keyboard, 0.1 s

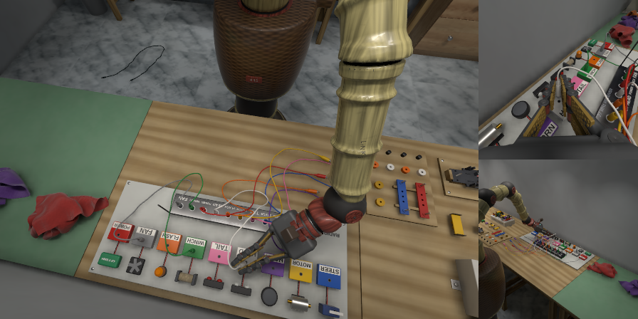R 2 598 -4, -76 50 -42, -48 0 87, 10. Base. Camera 680, -1 91 42, 100 1 0

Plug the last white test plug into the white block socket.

> f3 x10
